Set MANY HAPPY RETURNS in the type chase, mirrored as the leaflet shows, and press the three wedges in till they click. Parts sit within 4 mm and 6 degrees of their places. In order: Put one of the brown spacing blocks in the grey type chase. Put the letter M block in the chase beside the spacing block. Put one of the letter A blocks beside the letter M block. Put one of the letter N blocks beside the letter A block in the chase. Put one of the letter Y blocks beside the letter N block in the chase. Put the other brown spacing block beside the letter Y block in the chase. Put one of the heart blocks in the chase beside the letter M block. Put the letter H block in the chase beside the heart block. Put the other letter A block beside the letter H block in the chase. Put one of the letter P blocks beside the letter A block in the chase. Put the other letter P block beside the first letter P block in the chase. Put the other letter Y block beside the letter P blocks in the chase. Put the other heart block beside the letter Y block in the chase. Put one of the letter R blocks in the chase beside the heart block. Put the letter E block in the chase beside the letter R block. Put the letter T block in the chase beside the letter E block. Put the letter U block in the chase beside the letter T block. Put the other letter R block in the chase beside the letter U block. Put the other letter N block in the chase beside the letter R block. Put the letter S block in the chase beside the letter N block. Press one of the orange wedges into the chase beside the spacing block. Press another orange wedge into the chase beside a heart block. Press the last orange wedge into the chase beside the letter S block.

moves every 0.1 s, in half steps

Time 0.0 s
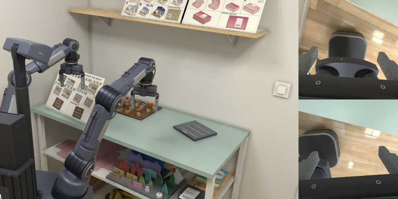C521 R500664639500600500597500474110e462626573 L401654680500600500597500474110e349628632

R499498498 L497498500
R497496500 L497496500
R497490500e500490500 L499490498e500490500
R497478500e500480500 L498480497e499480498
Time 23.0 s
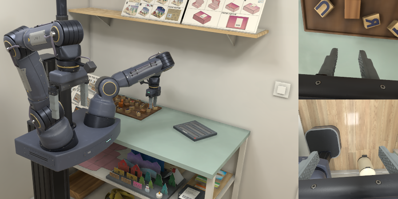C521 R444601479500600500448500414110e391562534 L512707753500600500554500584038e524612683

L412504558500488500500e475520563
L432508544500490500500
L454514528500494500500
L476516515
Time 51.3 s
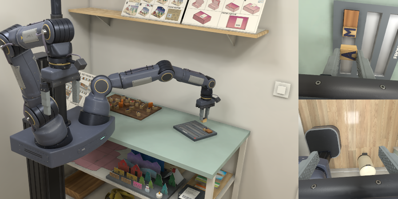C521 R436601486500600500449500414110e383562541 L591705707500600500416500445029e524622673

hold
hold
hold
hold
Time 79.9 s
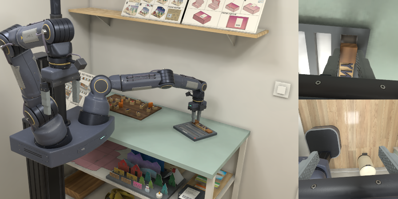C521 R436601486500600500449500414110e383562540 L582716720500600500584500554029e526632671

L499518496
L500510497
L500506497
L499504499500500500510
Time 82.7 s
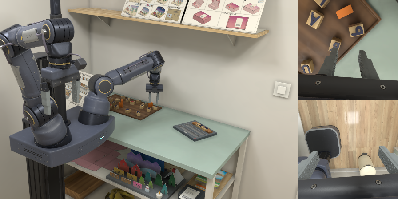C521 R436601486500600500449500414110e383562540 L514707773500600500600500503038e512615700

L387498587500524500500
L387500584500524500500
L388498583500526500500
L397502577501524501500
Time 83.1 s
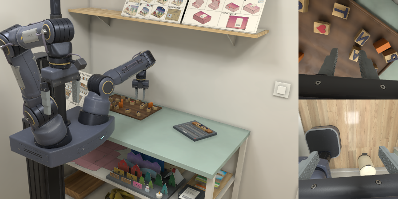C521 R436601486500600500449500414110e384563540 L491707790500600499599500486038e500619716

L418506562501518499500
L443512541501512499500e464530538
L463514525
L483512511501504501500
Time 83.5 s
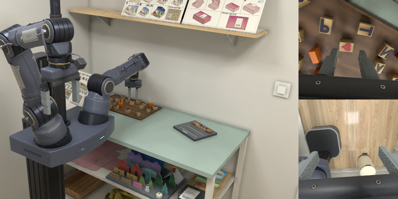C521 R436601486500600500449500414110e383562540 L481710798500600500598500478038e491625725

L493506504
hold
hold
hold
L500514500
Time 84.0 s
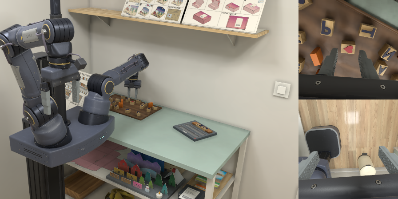C521 R436601486500600500449500414110e383562540 L480711799500600500597500478038e491626725

L500532500
L497536500
L497528500
L499518499
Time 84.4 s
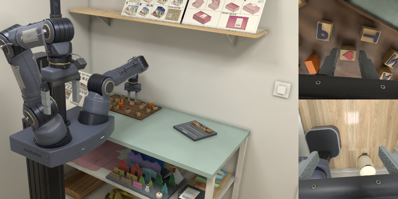C521 R436601486500600500449500414110e383562540 L480717799500600500597500478038e490630727

L499512499500502500485
hold
hold
L499498499
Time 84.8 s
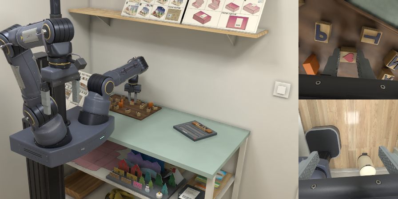C521 R436601486500600500449500414110e383562540 L480719799500600500597500477029e490631727

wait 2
L499496499500500500492
L499488499
L499476499
L497458500
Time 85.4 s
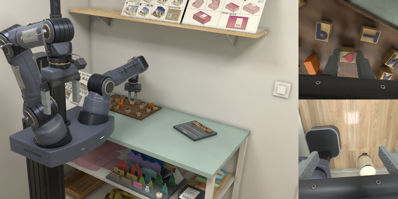C521 R436601486500600500449500414110e383562540 L480717799500600500597500477029e491630726

L500446497
L510448487499496499500
L526460469499494499500
L552476444500488500500e550464449
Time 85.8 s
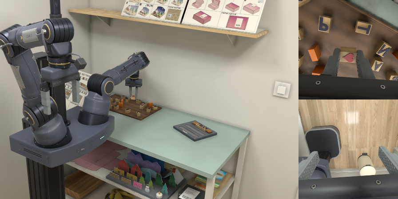C521 R436601486500600500449500414110e383562540 L483707796500600499598500479029e493622723

L578484419500484500500
L591494404500482500500
L595496400500480500500
L594498401500478500500e555472413
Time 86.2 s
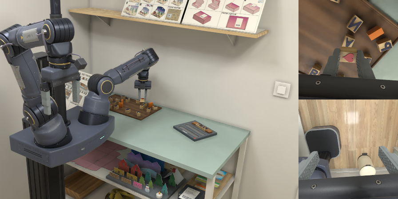C521 R436601486500600500449500414110e383562540 L500706778501600500600499492029e505613708

L594498401499480501500e550478413
L594498401499480501500e544482413
L595498400500480500500e537482412
L592498400500480500500e533488413
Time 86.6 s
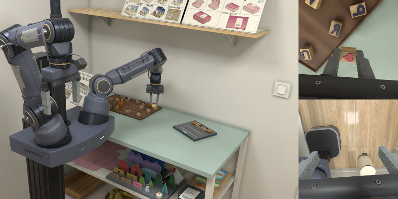C521 R436601486500600500449500414110e383562540 L520705758500600500600500506029e515609690

L594498398499480499500e528492414
L595498400499478499500
L594500401500478500500
L595498400500480500500
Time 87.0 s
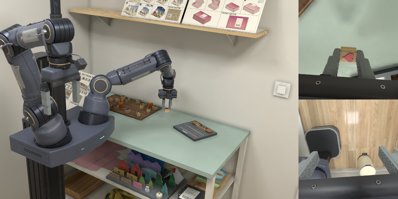C521 R436601486500600500449500414110e383562540 L539705738500600500598500521029e520608672

L595498400500480500500e515514424
L595498403499480499500e514522428
L595500400499480499500
L592498403500480500500
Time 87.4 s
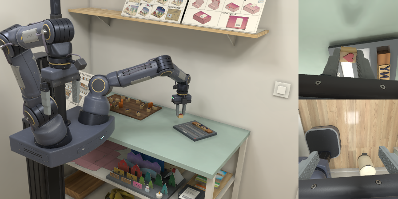C521 R436601486500600500449500414110e383562540 L559705717500600500594500535029e522612658

L595498400500478500500
L597498401499478499500
L594500404499480499500e509546463
L576506421499484499500e509546475
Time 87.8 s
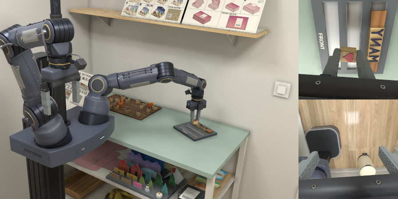C521 R436601486500600500449500414110e383562540 L579705697500600500588500548029e524619649

L559516435499486499500
L536520462
L519522479500496500500
L507514493501498499500
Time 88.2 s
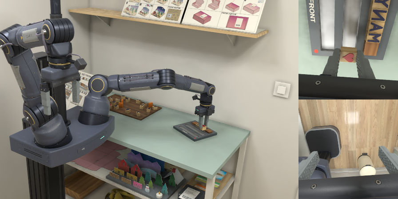C521 R436601486500600500449500414110e383562541 L588709687500600500584501554029e526626647

hold
hold
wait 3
L497498503
hold
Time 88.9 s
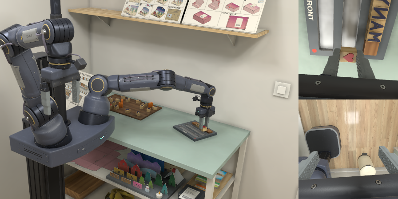C521 R436601486500600500449500414110e383562540 L588710687500600500584500554029e526626647

hold
hold
L497512503
L497526503
L497532503
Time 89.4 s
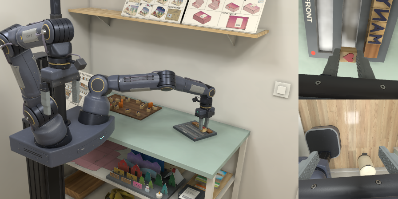C521 R436601486500600500449500414110e383562540 L588713688500600500584500554029e526628648

L500526500
L500520497
L500516497
L499510499
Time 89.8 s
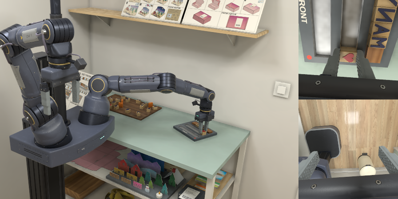C521 R436601486500600500449500414110e383562540 L588718687500600500584500554029e526631648

L499506499500498500510
L499500499500498500509
L499498501500500500500
L499498501
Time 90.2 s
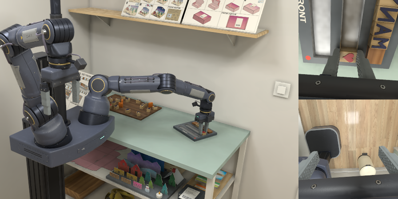C521 R436601486500600500449500414110e383562540 L588719687500600500584500555036e526631648

hold
hold
L497496500
L497488500
L499478501
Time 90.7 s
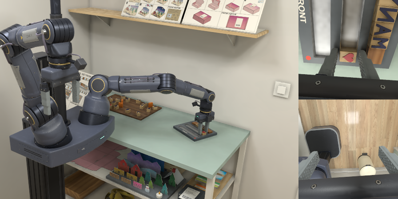C521 R436601486500600500449500414110e383562541 L588718687500600500584500555038e526631648

L499464501
L496456501
L484456510500504500500
L467462526500512500500
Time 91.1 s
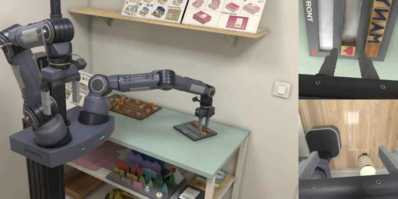C521 R436601486500600500449500414110e383562541 L587710688500600500584500554038e525625647

L437476553500522500500e490458498
L410484573500530500500e489450508
L391492589500534500500e488450522
L388496591500536500500e488452537
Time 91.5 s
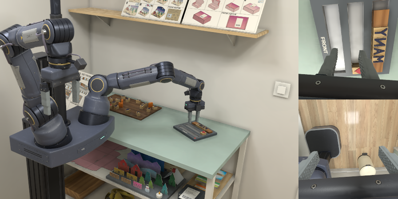C521 R436601486500600500449500414110e383562540 L572707701501600500593499537038e523615649

L384500596500540500500e488458548
L385500594500540500500e488462556
L385498591500538503500
L387498590501538501500
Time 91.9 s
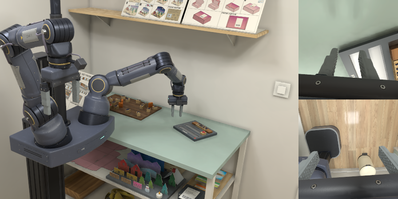C521 R436601486500600500449500414110e383562540 L548707721501600500599499511038e520607661

L387498593501538501500
L385498594500538500500e477482580
L388498591500538500500
L385500594500540500500
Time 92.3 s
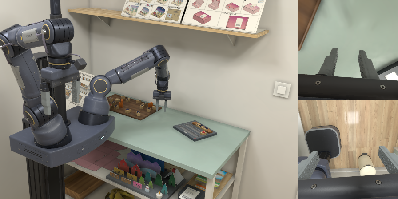C521 R436601486500600500449500414110e383562540 L525707740501600500599499484038e515602677

L388498591500538500500
L385498594501538501500e465504587
L388498591501538501500e463512583
L385500591500538500500e459518587
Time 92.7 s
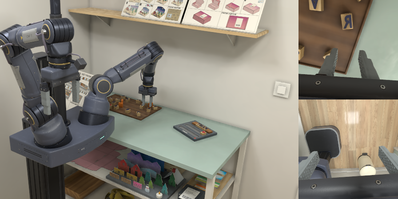C521 R436601486500600500449500414110e383562540 L503707758500600500591500458038e508602695

L384498593500538500500e452522588
L385498594500538500500e446526585
L387500593500540500500e439532584
L388498591501538499500e435534579
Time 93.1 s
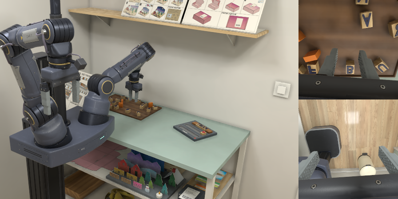C521 R436601486500600500449500414110e383563540 L480707778500600499576500435038e497608714

L387498590501538499500e429540577
L387498590500538500500
L385500591500538500500
L388500591503536500500
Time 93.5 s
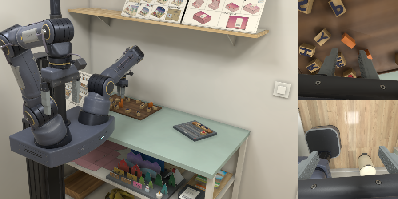C521 R436601486500600500449500414110e384563540 L457707796500600499556499417038e481617729

L405504575503530500500
L430510557501524499500
L456514535501516499500
L478514518
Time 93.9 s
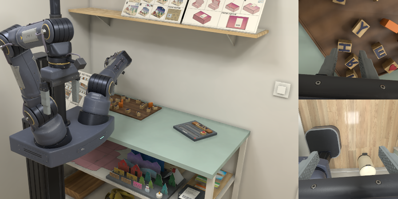C521 R436601486500600500449500414110e384563540 L441709809500600499540499409038e464627738

L493508507501502501500
hold
L499500499
hold
hold
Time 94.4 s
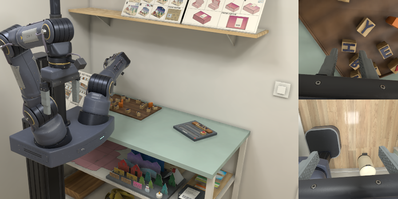C521 R436601486500600500449500414110e383563540 L440710810500600500540500408038e463629739

hold
hold
L500498497
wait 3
L500516497
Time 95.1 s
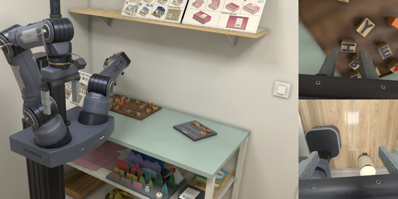C521 R436601486500600500449500414110e383563540 L441711810500600500540500408038e463629739

L500532497
L501536499
L500526500
L499520499
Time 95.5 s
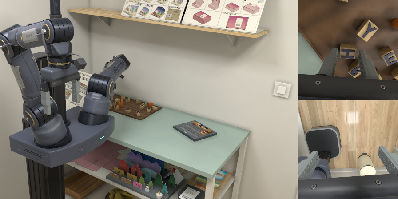C521 R436601486500600500449500414110e383563540 L441717810500600500540500408038e463632739

L499510499501500499485
L499504499
hold
hold
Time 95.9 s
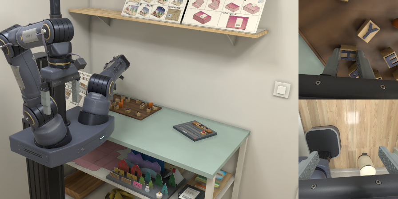C521 R436601486500600500449500414110e383563540 L441719810500600500540500408029e463633739

L499498499
L499488499
L499476499500500500492
L500456500e510482496
L503446497500502500500e513472493
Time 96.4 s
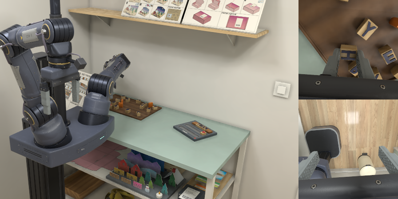C521 R436601486500600500449500414110e383563540 L440714810500600500540500408029e463631739

L514450486500504500500
L530462474500508500500
L560476450499516501500
L588484429499524501500
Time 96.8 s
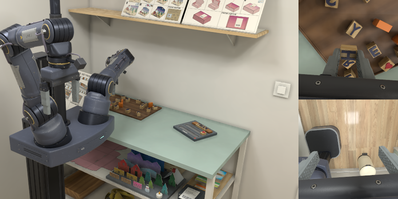C521 R436601486500600500449500414110e383562540 L447706805500600500534500406029e471622735

L606492414500530500500
L608496410500530500500e580440434
L611498407500532500500e573444429
L606498411499530501500e561450430
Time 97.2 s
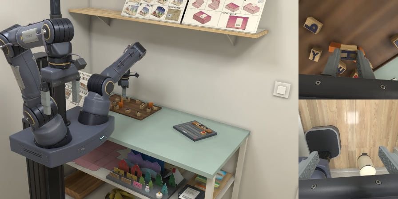C521 R436601486500600500449500414110e383563540 L469706787500600501513501401029e488608721

L608498410497530500500e552452430
L606500411499530499500e545458431
L606498411500530500500
L611498410500530500500
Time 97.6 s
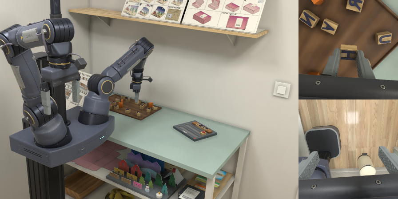C521 R436601486500600500449500414110e383562540 L491706769500600500492500400029e497599707

L606498411500530500500
L608498410499530499500
L610498410499530499500e531486434
L606498414500530500500e532494436
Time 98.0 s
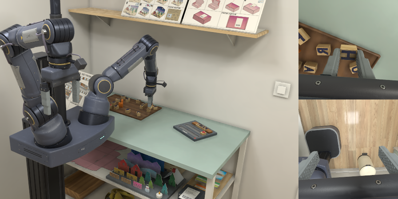C521 R436601486500600500449500414110e383562540 L514705750500600500471500404029e503594694

L606500411500530500500e531498437
L608498410500530500500
L605498413500530500500
L611498410499532499500
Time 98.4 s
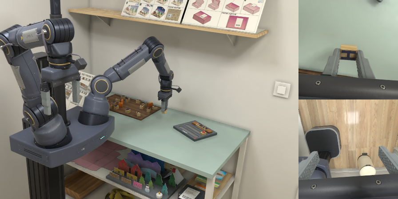C521 R436601486500600500449500414110e383563540 L536705732500600500451500413029e509594681

L608498413499530499500e529518447
L609498411500530500500
L610498410500530500500
L608498410499530499500
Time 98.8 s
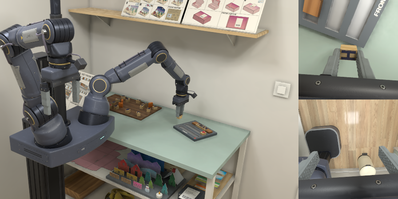C521 R436601486500600500449500414110e383562540 L558705714499600500434500425029e515598671

L608498410499532499500
L603500414501530499500e530550460
L586508428501524499500e529554467
L566516445499518499500e523552481
